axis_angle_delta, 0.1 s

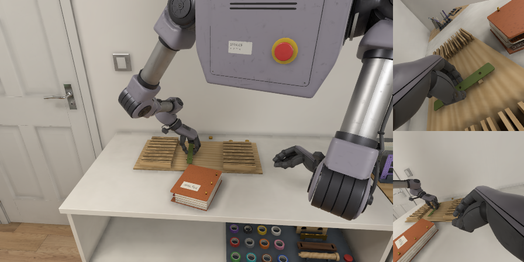R 212 -17 154, -19 83 -53, 92 34 20, 4, tips 15 37 125, 21 57 125, 5 57 125, -12 57 122, -30 58 110. L 306 406 24, 2 -4 -100, -42 91 -5, 19, tips 15 -30 124, 22 -64 125, 5 -63 125, -11 -40 62, -27 -37 56. Base. Camera -604 -160 690, 77 45 -46, 50 -87 -2

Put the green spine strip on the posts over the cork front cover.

right position: 0.0 0.0 0.0; thumb: 0.0 0.0 0.0; index: 0.0 0.0 0.0; middle: 0.0 -0.1 0.0; ring: 0.0 0.0 0.0; little: 0.0 0.0 0.0
left position: -0.1 -0.2 1.4; rotation: -0.01 -0.06 -1.00 0.5; gripper: 0.4; thumb: 0.1 -1.4 -0.4; index: 0.0 0.6 -0.2; middle: 0.0 0.8 -0.3; ring: 0.0 0.0 -0.3; little: 0.0 0.0 -0.1
base: 0.0 0.0 0.0
